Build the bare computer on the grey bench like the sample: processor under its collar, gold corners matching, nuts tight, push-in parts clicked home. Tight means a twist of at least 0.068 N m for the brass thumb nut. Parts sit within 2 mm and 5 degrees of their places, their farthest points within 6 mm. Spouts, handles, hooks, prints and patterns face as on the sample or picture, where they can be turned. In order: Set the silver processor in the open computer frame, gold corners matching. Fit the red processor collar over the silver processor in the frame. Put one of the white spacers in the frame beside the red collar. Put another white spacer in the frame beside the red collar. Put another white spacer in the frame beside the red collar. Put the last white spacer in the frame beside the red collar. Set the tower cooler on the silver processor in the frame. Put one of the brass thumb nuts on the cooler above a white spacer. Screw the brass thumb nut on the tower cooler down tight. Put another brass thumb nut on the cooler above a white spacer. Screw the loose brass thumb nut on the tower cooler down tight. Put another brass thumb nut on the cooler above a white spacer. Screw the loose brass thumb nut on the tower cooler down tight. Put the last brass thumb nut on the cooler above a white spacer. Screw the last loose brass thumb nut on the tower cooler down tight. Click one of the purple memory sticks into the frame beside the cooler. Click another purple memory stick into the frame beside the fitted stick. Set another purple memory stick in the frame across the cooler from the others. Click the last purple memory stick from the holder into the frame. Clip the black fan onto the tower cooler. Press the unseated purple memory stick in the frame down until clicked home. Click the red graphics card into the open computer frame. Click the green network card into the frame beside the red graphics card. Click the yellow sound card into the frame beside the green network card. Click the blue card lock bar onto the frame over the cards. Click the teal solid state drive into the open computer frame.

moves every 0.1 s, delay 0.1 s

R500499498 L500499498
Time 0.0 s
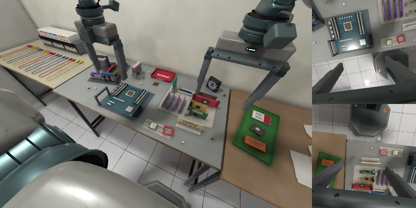C549 R550566314500600500412500548128e625513277 L454569352500600500588500452128e378492315 E529548

B500502500
B501507501
R500499499 L500499499 B502513502
B503520503
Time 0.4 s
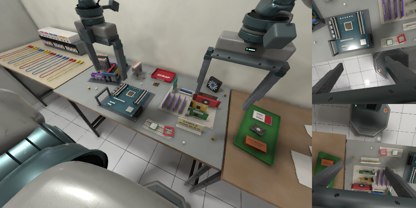C549 R549566314500600500412500548128e624513277 L454569352500600500588500452128e377492316 E529548

B503528503
B504534504
B504540505
B505545506
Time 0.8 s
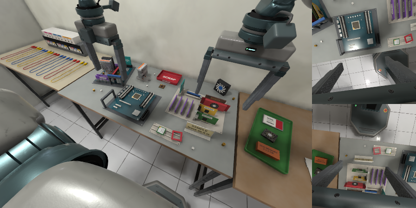C549 R550566314500600500412500548128e624513277 L454569352500600500588500452128e378492316 E529548

B506550506
B507555507
B507559508
B507563508
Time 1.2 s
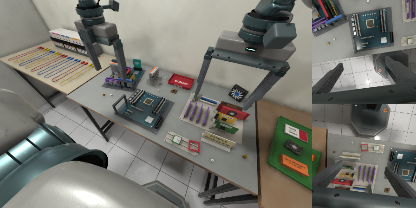C549 R550566314500600500412500548128e624513277 L454569352500600500588500452128e378492316 E529548

B507566508
B507568509
B508570509
B508571509
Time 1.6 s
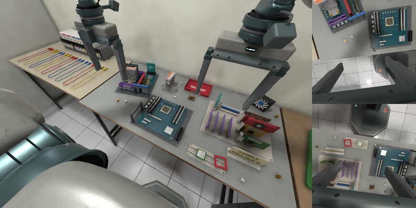C549 R550566314500600500412500548128e624513277 L454569352500600500588500452128e378492316 E529548

B508572509
B508571510
B508570509
B508569509
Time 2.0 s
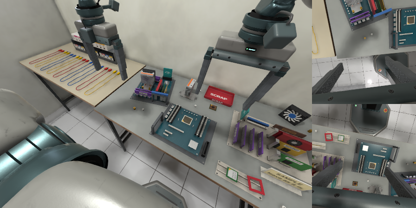C549 R550566313500600500412500548128e625513276 L454569352500600500588500452128e378492315 E529548

B508567508
B508563508
B507560508
B506556508
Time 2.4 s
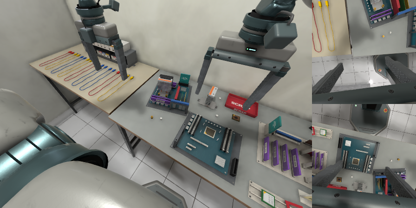C549 R550566313500600500412500548128e625513276 L455569352500600499588500452128e378492315 E529548

B505551507
B505546506
B505541505
B504535504
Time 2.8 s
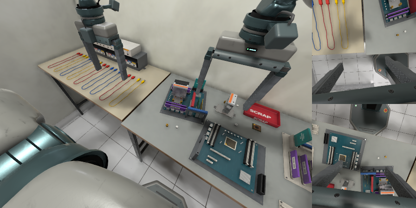C549 R550566313500600500412500548128e625513276 L455569352500600500588500452128e379492315 E529548

B503528503
B503522503
B502515502
B501508501
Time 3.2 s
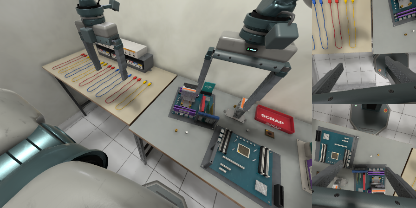C549 R550566313500600500412500548128e625513276 L455569351500600500588500452128e379492315 E529548

hold
hold
hold
hold
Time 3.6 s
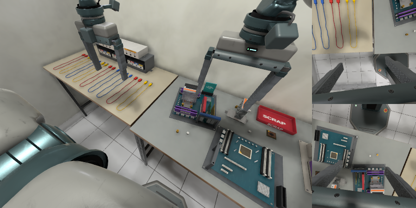C549 R550566313500600500412500548128e624513277 L455569352500600500588500452128e378492316 E529548

hold
E493501
R501499498 E471502
E439505
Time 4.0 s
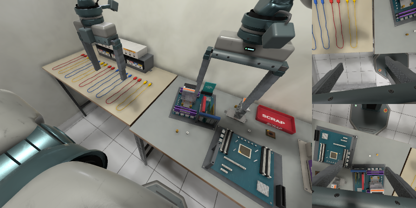C549 R547566315500600500411500545128e623513281 L450569350500600500589500455128e375492311 E527548

E407508
E386510
E383510
E399508
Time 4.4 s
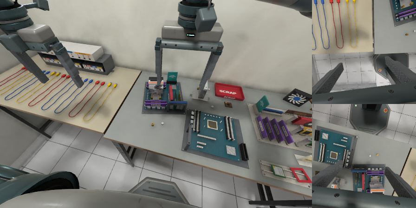C551 R507565327500600500400500504128e591512328 L405568319500600500600500496128e353491253 E502550

E431506
hold
hold
hold
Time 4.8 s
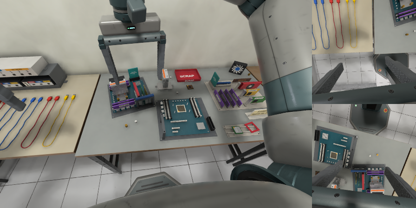C552 R485565327500600500402500481128e566512347 L387568295500600500598500520128e352491218 E489552

hold
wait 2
R517499498500504500460 L487499501
R533499497500509500460 L472499503500499500500
R552499496500514500460 L454499505500498500500
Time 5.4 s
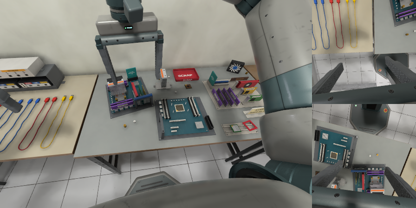C552 R486565327500600500402500482105e569512347 L385568294500600500598500520128e351493216 E488552

R563499495500517500460e563501489 L444498507
R570499494500519500465e570502484 L444499506500498501500
R573500493500520500500e573504479 L450499505
R574500493500520500500e574508475 L467499503
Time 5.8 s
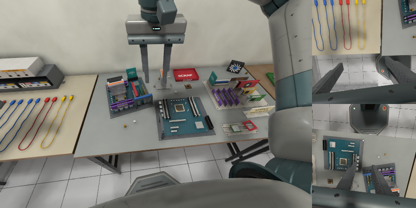C552 R506565325500600500400500501045e590512342 L368568297501600500597499522128e346501214 E488552

R574500493500520499500e573509471
R574499494499520499500e572511466 L494499500
R574500494499520499500e570514462
R574499494499520499500e570517457
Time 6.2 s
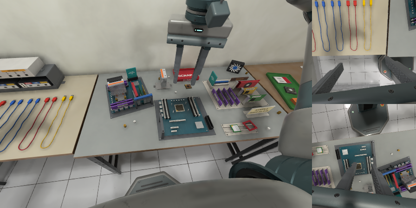C552 R529565324500600500403500523045e614516332 L361568298500600500597500523128e346502214 E488552

R573499493500520499500e567520454
R573500493500520499500e564523450
R573500493500520500500e560526446
R573500494500520499500e556528444
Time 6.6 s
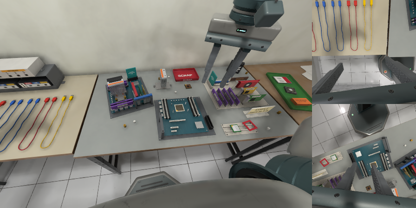C552 R552565322500600500410500544045e636523315 L361568298500600500597500523128e345502214 E488552

R573500494500520499500e550530443
R573501494500520499500e545532442
R571505494500520499500e540534442
R566519494500520499500
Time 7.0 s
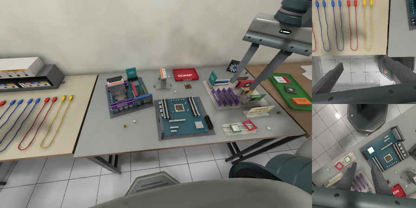C552 R575565321499600500422500563045e652533296 L361568298500600500597500523128e345502214 E488552

R558534495500520499500
R546549496500519499500
R536558497500519499500
R527565497500520499500
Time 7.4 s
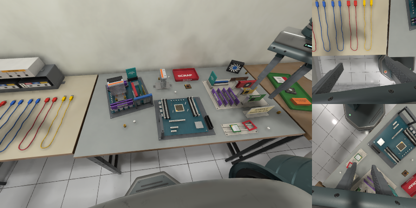C552 R593576319499600499438500578045e660545278 L361568298500600500597500523128e345502214 E488552

R520568497500520499500
R515569497501520499500
R511570497501520500500e506515470 Le500500501
R509570498501520500500e503514476
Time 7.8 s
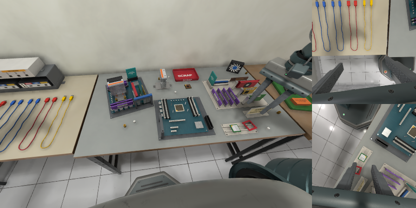C552 R599599319500600499457501590045e663551266 L361568298500600500597500523128e345502215 E488552

R506570498501519500500e503510483
R504567499501518500500
R503562498501517500500
R502553499501515500500
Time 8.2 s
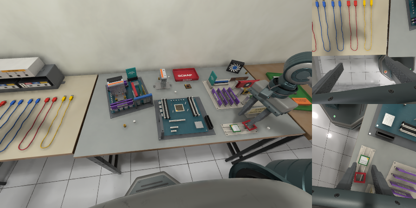C552 R601621319500600499477501597045e664553262 L361568298500600500597500523128e345502215 E488552

R501543498501511500500
R500527499501507500500
R500514499
hold
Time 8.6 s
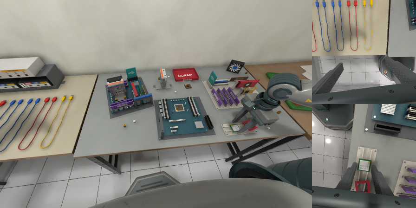C552 R602634318500600500489500599045e664553263 L361567298500600500597500523128e345502215 E488552

hold
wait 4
R500498499 L500498498
hold
hold
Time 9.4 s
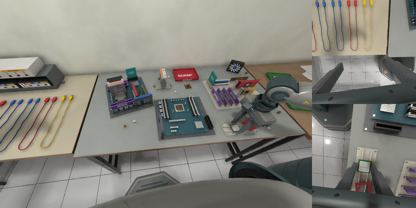C552 R602635319500600500490500599045e664553263 L361567298500600500597500523128e345502214 E488552

hold
hold
R501503500
R502507500
R502508500
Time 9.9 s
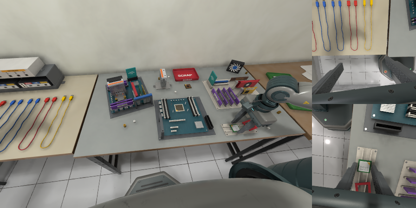C552 R602636319500600500490500599045e664553263 L361567298500600500597500523128e345502214 E488552

R501506500
hold
hold
R500500499
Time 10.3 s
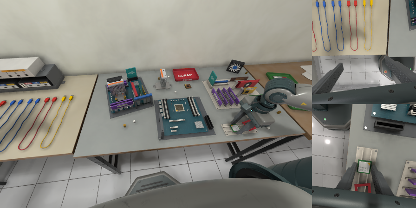C552 R602637319500600500490500599045e664553263 L361567298500600500597500523128e345502214 E488552

R500500499500500501477
hold
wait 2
R500497500500499500500
R497487501500495500500
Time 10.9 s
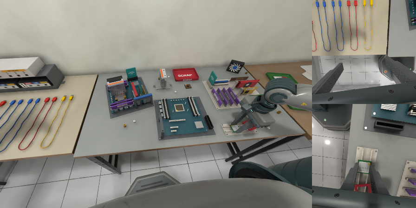C552 R602638319499600500490500599033e664553263 L361567298500600500597500523128e345502214 E488552

R492477503500489500500
R482473508500483500500
R473477512500478500500
R465484516500476500500
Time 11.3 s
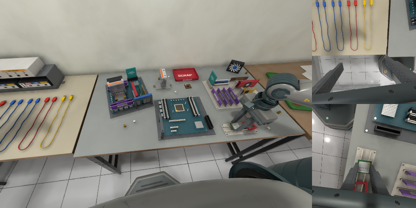C552 R599631321499600500477500597033e663552268 L361567298500600500597500523128e345502215 E488552

R461490517500475500500
R460495518500475500500
R460497518500475500500e480493556 Le500499501
R460499518500475500500e478492555
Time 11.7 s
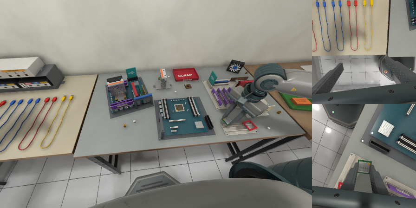C552 R587628326500600500452500587033e658551285 L361567298500600500597500523128e345501214 E488552

R459499518500475500500
R459499518500475501500
R459499518500475501500
R460499518501475501500
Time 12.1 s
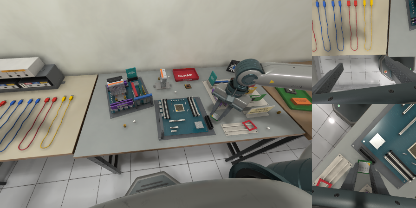C552 R574628332500600499429501571033e650549302 L361567298500600500597500523128e345502214 E488552

R460499518501475500500
R460499518501475500500
R459499519500475500500e464494544
R459499518500474501500e464495540
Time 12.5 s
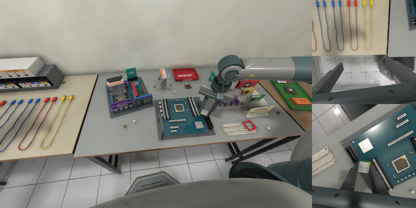C552 R561628338500600500412500548033e640548317 L361567298500600500597500523128e345502214 E488552

R459499519500475501500e463493538 L501499499
R460499518501475501500
R460499518501475501500
R460501518501475500500
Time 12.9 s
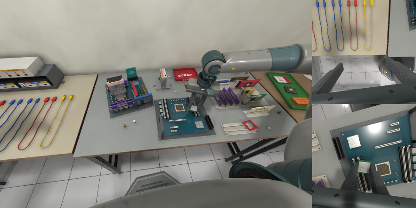C552 R548628345500600499402500522033e628546328 L361567297500600500597500523128e346501214 E488552

R462504518500476500500
R470514514500479500500
R480522509500484501500
R490520504
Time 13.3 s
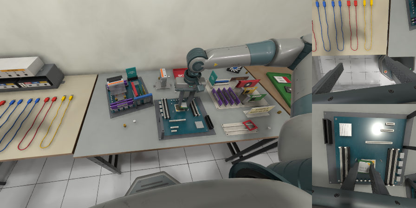C552 R536630350500600499400500496033e618547336 L361567297500600500597500523128e346501214 E488552

R496512501
hold
R500501499501499500500
hold
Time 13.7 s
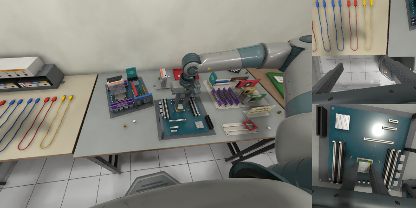C552 R534634351500600499400499490033e616549337 L361567297500600500597500523128e346501214 E488552

hold
hold
R501502500
R501504500
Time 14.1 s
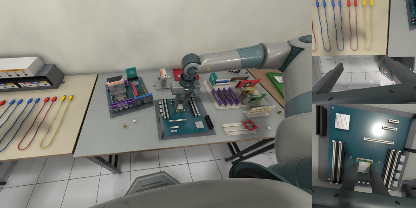C552 R534635351500600500401500490033e616549337 L361567297500600500597500523128e346501214 E488552

R501505500
R501504500
R501503500
R500502500
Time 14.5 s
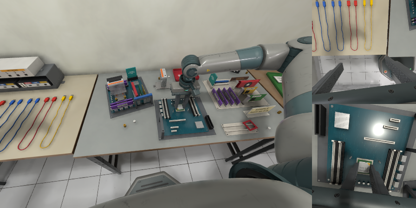C552 R534636351500600500401500490033e616550337 L361567297500600500597500523128e346501214 E488552

R500502499
hold
hold
hold
hold
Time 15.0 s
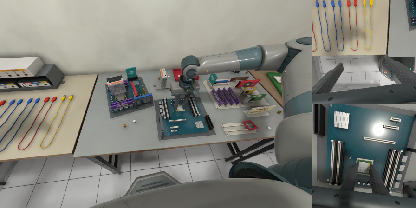C552 R534637351500600500401500490033e616550337 L361567297500600500597500523128e346501214 E488552

R501500499500500500510
R501500499500500500507
hold
hold
R501493499500501500500
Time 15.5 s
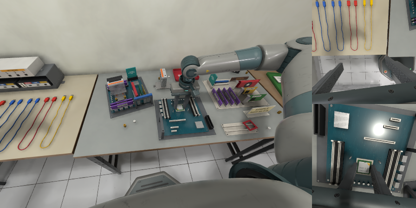C552 R534637351500600500401500490040e616550337 L361567297500600500597500523128e346501214 E488552

R503479499500503500500
R513472496500507500500e511484492
R529475490500514500500e529485480
R545484485500519500525
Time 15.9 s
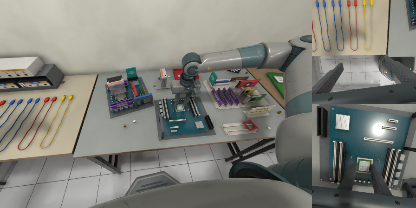C552 R536632350500600500400500494040e620547335 L361567297500600500597500523128e346501214 E488552

R555493482500523500500
R559497481500524500500
R559498481500524500500
R559499481500524500500
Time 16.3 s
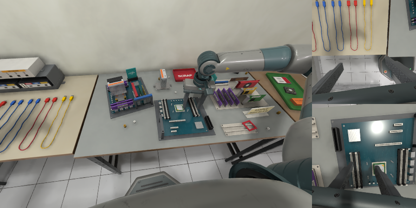C552 R553630345500600500402500519065e636548321 L361568297500600500597500523128e345502214 E488552

R559499480500524500500
R559499480500525500500
R559499480499525499500
R559500480499524499500
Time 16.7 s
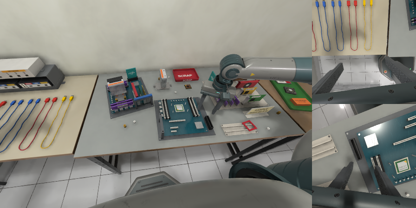C552 R572629339499600500411499545065e650550302 L361568298500600500597500523128e345502214 E488552

R559500480499524499500
R559500480500524500500
R559499480500524500500
R559499480500524500500e519507435
